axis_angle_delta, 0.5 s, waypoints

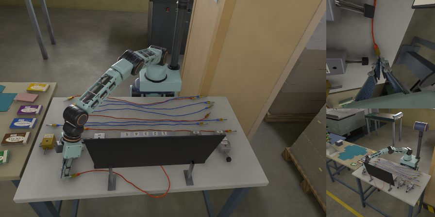R 703 -432 963, 33 -26 -91, 87 45 19, 5. Base. Camera 1202 -153 1809, -72 14 -68, 11 99 9

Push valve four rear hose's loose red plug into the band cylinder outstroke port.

position: 0.1 -0.8 0.0; rotation: -0.70 -0.26 0.66 1.5; gripper: 1.6
base: 0.0 0.0 0.0
